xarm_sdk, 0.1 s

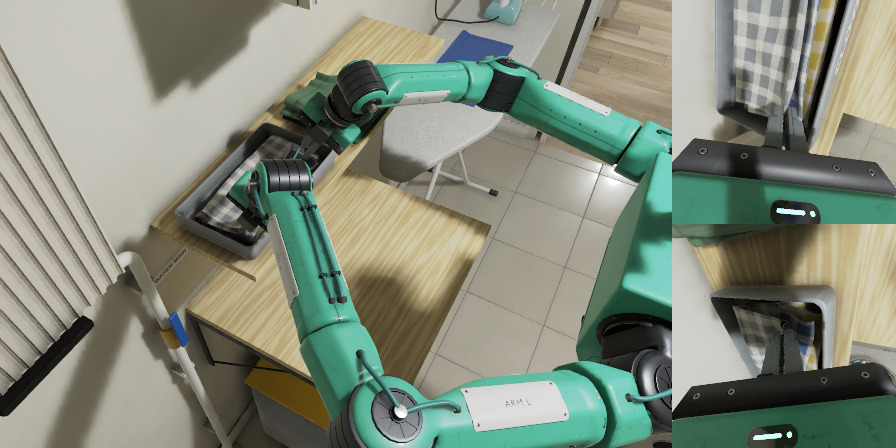R 749 41 362, 52 14 -84, -85 0 -53, 3. L 739 249 363, 52 -14 -84, -85 0 -52, 5. Base. Camera 285 716 1110, 32 -55 -77, -87 -50 -1
right.set_servo_cartesian([749.2, 41.1, 361.8, -147.8, 7.0, -85.9])
right.set_gripper_position(22)
left.set_servo_cartesian([739.2, 248.9, 362.5, -148.2, -6.6, -94.2])
left.set_gripper_position(35)
base.move(0.0, 0.0, 0.0)

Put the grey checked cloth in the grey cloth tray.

right.set_servo_cartesian([748.8, 41.1, 362.5, -147.5, 7.1, -85.8])
right.set_gripper_position(106)
left.set_servo_cartesian([738.9, 249.0, 362.3, -148.3, -6.5, -94.2])
left.set_gripper_position(103)
